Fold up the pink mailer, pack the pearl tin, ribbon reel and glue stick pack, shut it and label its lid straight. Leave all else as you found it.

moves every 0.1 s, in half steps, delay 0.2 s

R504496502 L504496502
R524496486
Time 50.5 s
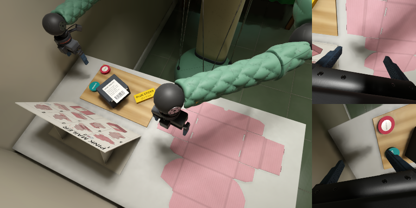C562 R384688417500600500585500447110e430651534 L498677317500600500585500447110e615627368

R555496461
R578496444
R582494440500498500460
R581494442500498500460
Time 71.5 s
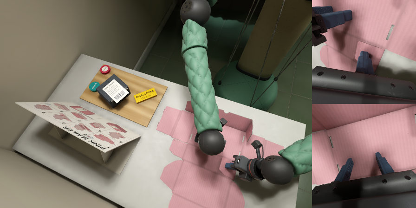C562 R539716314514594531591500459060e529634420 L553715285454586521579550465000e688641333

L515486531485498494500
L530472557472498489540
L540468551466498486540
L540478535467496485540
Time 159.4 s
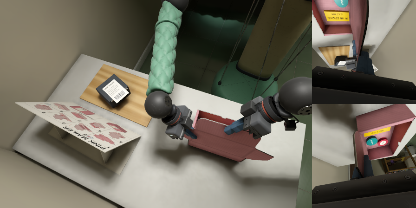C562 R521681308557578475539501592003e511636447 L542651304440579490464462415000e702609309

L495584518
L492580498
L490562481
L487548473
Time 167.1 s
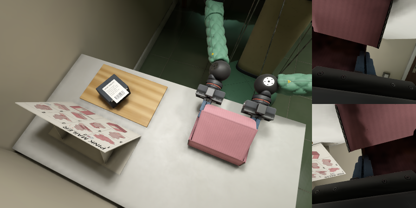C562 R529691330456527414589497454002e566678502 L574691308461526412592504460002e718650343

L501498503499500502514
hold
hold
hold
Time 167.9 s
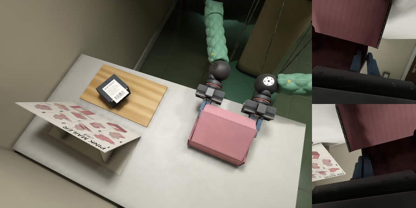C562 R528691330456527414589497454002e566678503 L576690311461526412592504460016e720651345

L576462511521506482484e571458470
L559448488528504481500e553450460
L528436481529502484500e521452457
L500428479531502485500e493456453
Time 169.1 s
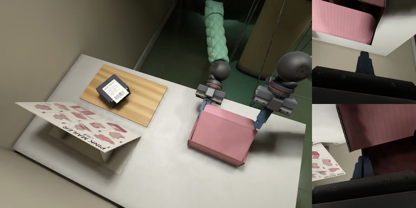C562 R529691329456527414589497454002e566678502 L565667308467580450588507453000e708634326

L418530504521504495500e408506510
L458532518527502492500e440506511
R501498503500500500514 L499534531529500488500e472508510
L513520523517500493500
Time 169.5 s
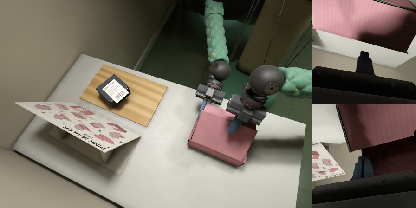C562 R529691329456527414589497454002e566678503 L549674309470589466587511453000e691636328

L507504508507500499500
L504498502
R505494507
R518484539
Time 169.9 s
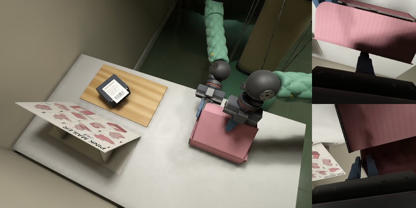C562 R529692330456527414589497454016e566678503 L550677312473593474588513454000e691637329

R532474576
R531466594497498501500e493488585
R522460589497492501484e465476586
R514460551499480502500
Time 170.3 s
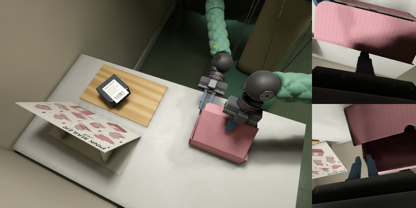C562 R534687343457527414589497454016e567677517 L550677312473593474588513454000e691637329

R511464508498468504500
R510468485497464505500
R514468478497464505500
R540474465498472504500
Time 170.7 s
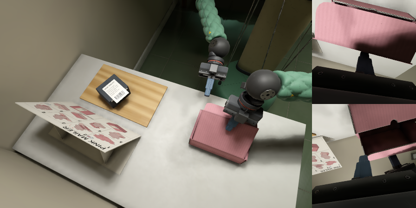C562 R537679349474525407596498473000e546667526 L550677312473593474588513454000e691637329

R567482447499482502500
R583490435e505520419
R578496435
R545508454
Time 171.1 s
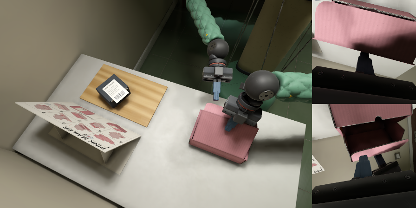C562 R548676338487523404599500487000e538665516 L550677312473593474588513454000e691637329

R512516473
R496512491
R496502498
hold
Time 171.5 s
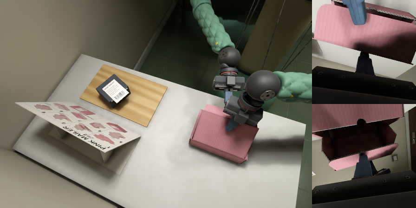C562 R554679331487523404599500487000e542669509 L550677312473593474588513454000e691637329

hold
hold
hold
hold
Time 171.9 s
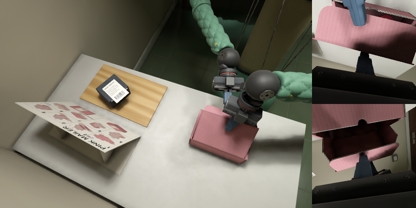C562 R553679331487523404599500487000e542669509 L550677312473593474588513454000e691637329

R504496500 L504498500
hold
hold
hold
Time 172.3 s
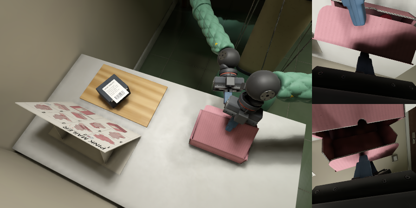C562 R554679331487523404599500487000e542669509 L550677312473593474588513454000e691637329

R502520501500496500500 L509502514500498500500
R500540500500494500500 L514506524500496500500
R499544497 L515512526500496500500
R498538495 L511516522
R501532498 L512524520
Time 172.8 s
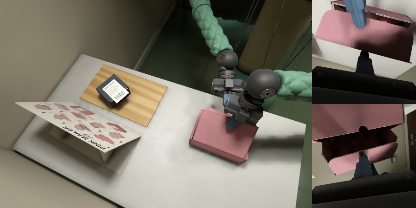C562 R553684330490523403599500490000e543669509 L552678315473593473589513455000e693639330

R504528502 L512528520
R504524505 L510530519
R501518512 L510532519
R487500541 L506524514
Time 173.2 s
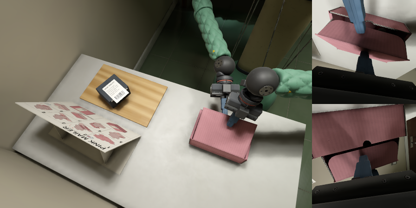C562 R553692330490524403599500490000e548671509 L554684319473592473589513456000e695642333

R476486566 L504514509
R483488552 L503512506e494498499
L504520509
L505528507
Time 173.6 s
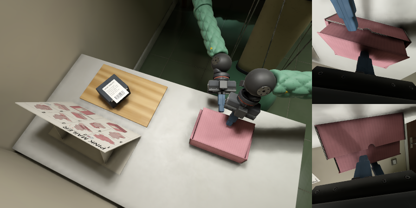C562 R550692340490524403599500489000e546669519 L555688321473593473589513456000e696643334

L506534506
R503496499 L504534505
L504530505
L503518504
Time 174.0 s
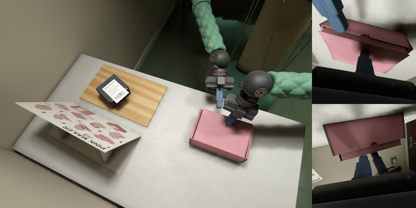C562 R550692340490524403599500489000e546669519 L555695322473593473589513456000e696645336

hold
hold
R502498501
hold
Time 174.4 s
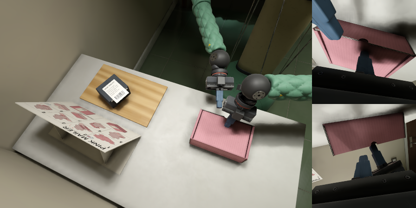C562 R550692341490524403599500489000e546669519 L556698323473593473589513456000e696646337

hold
R467492507511508508526e459482487 L502478501
R433488511522518514500e436472484 L504456497501500498500
R420486514525522516500 L505450473507498492500
R426492515525520516500 L509460453513498484500
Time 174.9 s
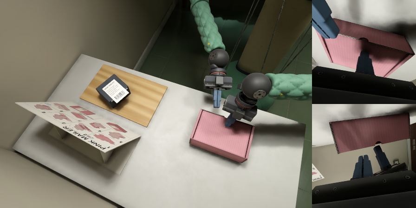C562 R542691342482530406598506483023e539666518 L556694322474593473589512456000e696644336

R429492514525520516500 L512464436518498480500
R433494514524522515500 L514472432519498478500
R436496513524522515500e477490467 L515470431518496480500e458458468
R441498513525522516500e477492463 L514470440517496482500
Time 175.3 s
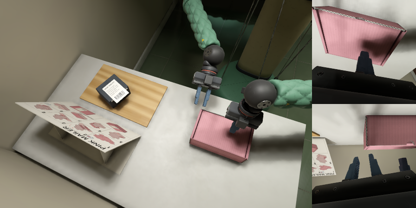C562 R526690344464544418593522471026e531662515 L558687310488598484591505458000e690638330

R442498514525522516500 L509478462510498490500
R444502515525522516500
R447502514525522516500 L504494502500500500500
R449504514525522516500 L504496502
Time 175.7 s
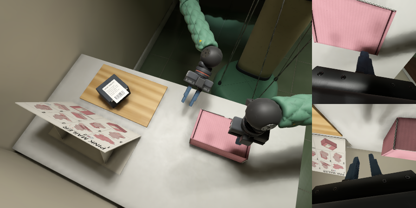C562 R512691347446552434584539462026e528661509 L559683301496600493592501460000e686632325

R452506513525522516500
R451504510525522518500
R453506511525520516500e495498445
R453504511525522516500e494496444
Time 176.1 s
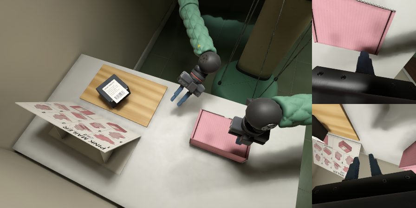C562 R500693350430555455571557458026e528661501 L559683301496600492592500460000e686632326

R452504513523522517500
R452502513523522517500
R452502513525522516500
R453500511525522516500
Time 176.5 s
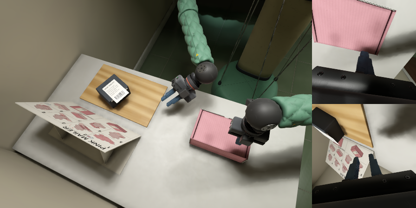C562 R489694352418552477556572460026e527661491 L559683301496600492592500460000e686632326

R456502510525520516500
R453500511525520516500
R451498510524522515500
R451498510523522517500
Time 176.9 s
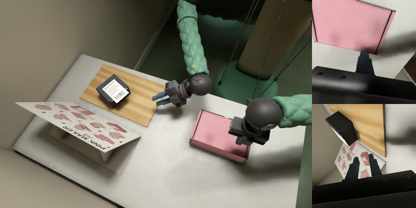C562 R478695354410543500541585468026e527659481 L559683301496600492592500460000e686632326

R451498510525522518500
R451498510525522516500e492480430
R451494510524520515500e491476427
R450492509524520515500
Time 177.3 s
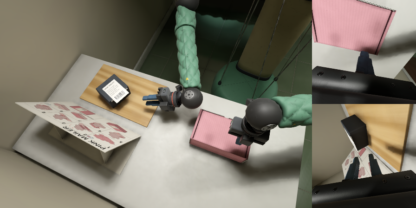C562 R467696356407529523525595479026e525656469 L559683301496600492592500460000e687632325

R450494509525522516500
R451494510524520515500
R471492507513512509500
hold
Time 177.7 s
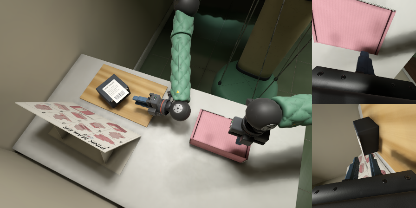C562 R455695358410512541511599494026e524651456 L559683301496600492592500460000e687632326

hold
hold
R502496501
R479500509 L502498501
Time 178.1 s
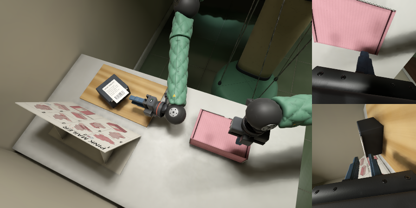C562 R454695358410511543510599496026e524651455 L559683301496600492592500460000e687632326

R442504528
R431504535
R454502525
R483498511
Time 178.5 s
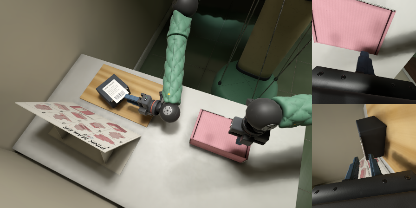C562 R444696363410511543510599496026e521650457 L559683301496600492592500460000e687632326

R497496505
hold
hold
R502496501500500500474
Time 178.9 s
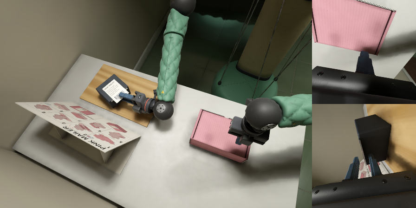C562 R441697364410511543510599495026e520649458 L559683301496600492592500460000e687632326

R502496501
hold
hold
hold
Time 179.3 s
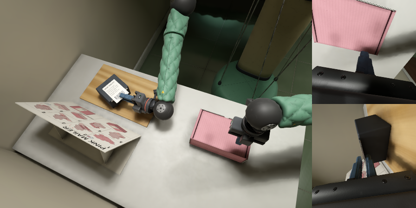C562 R441696364410511543510599495001e520649458 L559683301496600492592500460000e687632326

hold
hold
hold
R507486499
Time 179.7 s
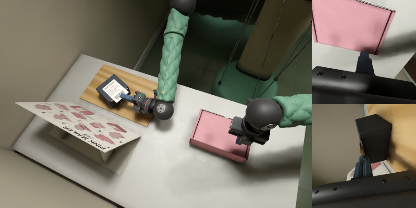C562 R441696364410510543508600495000e520649458 L559683301496600492592500460000e687632326

R511468497
R522440494
R531424489501498498500e485488499
R547440480502484501500e487494511
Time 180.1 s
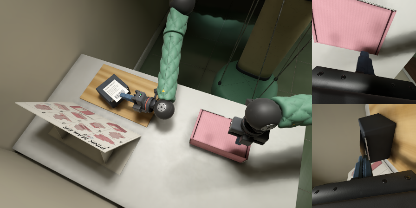C562 R443690363410511543510599495000e519649460 L559683301496600492592500460000e687632326

R559468475501470503500e494504524
R564486473500464500500e497506530
R561490476500464500500
R559490475501464503500
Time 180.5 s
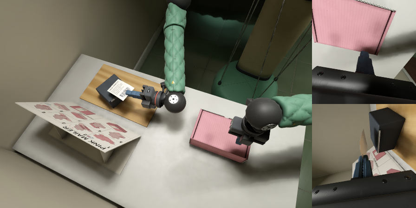C562 R455682358404511525511599498000e515649469 L559683301496600492592500460000e687632326

R559492475501464503500
R561494476500464500500
R561494476500464500500
R563494475500464500500e487494520
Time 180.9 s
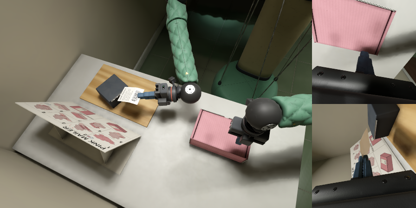C562 R468680352401510498510599501000e513649478 L559683301496600492592500460000e687632326

R564494473500462500500e485490519
R564496473500462500500e489492517
R566498474499464502500e491492513
R572498473499464502500e491492509
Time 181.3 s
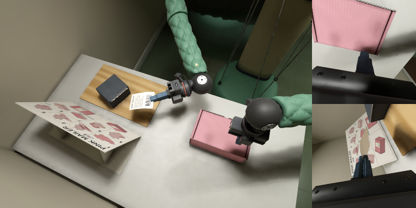C562 R481680347405511471510599504000e510647485 L559683301496600492592500460000e687632325

R572496471500462500500
R572498471502462501500
R574500472500462500500
R573502474500464500500e489490499
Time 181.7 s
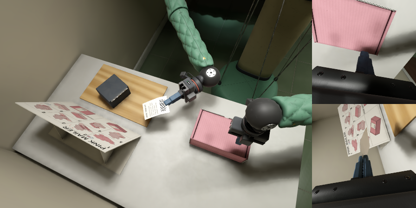C562 R497680341417510445508599506000e508645489 L559683301496600492592500460000e687632326

R573502474500464500500e487488495
R577502471500462500500e489490492
R579502472500462500500e491490491
R575504475500464500500e492490489
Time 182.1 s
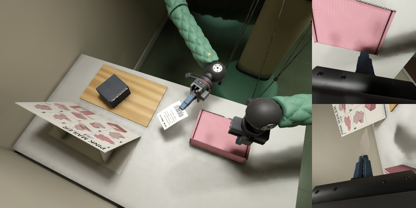C562 R513682334435510425506599508000e505643490 L559683301496600492592500460000e686632326

R575504475500464500500e493492487
R574506476500462500500e492492485
R573506478500462500500e491490484
R572508480500462500500e493490480
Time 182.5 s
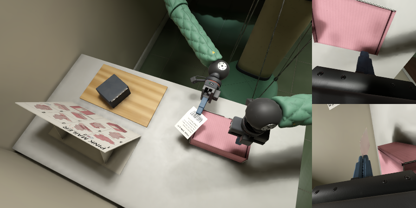C562 R529683329458510410504599510000e503641489 L559683301496600492592500460000e687632326

R568508480500464500500 L499498502
R564508482500464500500 L478502511
R559512488500466500500 L456506522
R538524500500478500500 L444508529
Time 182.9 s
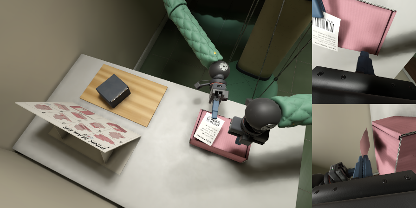C562 R544686325484510402501599510000e502639487 L557684302496600493592500460000e684632326

R518534509 L445512527
R507532513500498500500e512512495 L453524525
R506522510 L465532519
R506510506 L481522510
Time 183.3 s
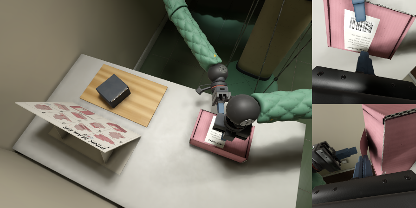C562 R549693326494510401501599510000e503641487 L545688307497600493592500460000e673634330

hold
R503496499
L504496502
hold
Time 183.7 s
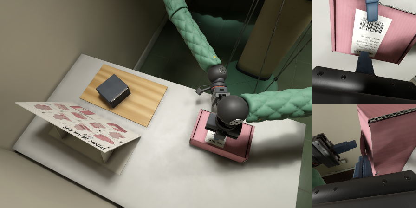C562 R550694326494510401500599510000e504642488 L542691308496600492592500460000e670635332

hold
hold
L500496500
R502496501
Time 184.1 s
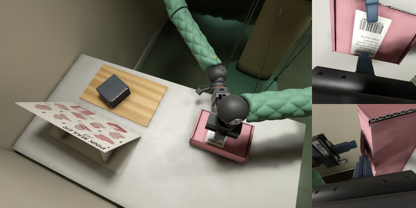C562 R550694326494510401500599510000e504642488 L542691308496600492592500460000e670635332

hold
hold
hold
L504518502
L503540504
